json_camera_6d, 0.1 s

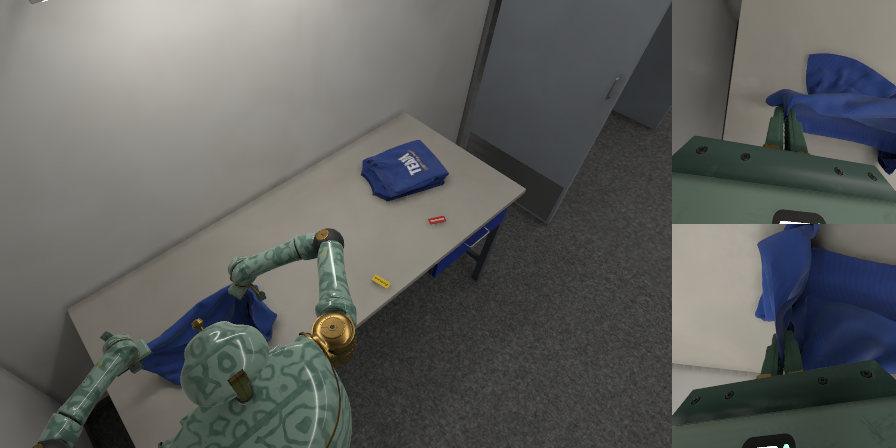R -322 233 1555, -16 42 89, -49 75 -45, 4. L -627 437 1399, -18 42 89, 77 -51 39, 4. Base. Camera 2342, -3 -63 -77
{"right": {"position": [-0.322, 0.233, 1.555], "rotation": [0.857, 0.508, -0.084, -0.489, 0.750, -0.446], "gripper": 0.004}, "left": {"position": [-0.627, 0.437, 1.399], "rotation": [-0.617, -0.752, 0.234, 0.767, -0.507, 0.393], "gripper": 0.004}, "base": [0.000, 0.000, 0.000]}

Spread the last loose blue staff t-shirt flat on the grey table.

{"right": {"position": [-0.332, 0.199, 1.529], "rotation": [0.847, 0.532, -0.014, -0.487, 0.764, -0.423], "gripper": 0.002}, "left": {"position": [-0.636, 0.402, 1.374], "rotation": [-0.601, -0.782, 0.164, 0.767, -0.507, 0.394], "gripper": 0.000}, "base": [0.000, 0.000, 0.000]}
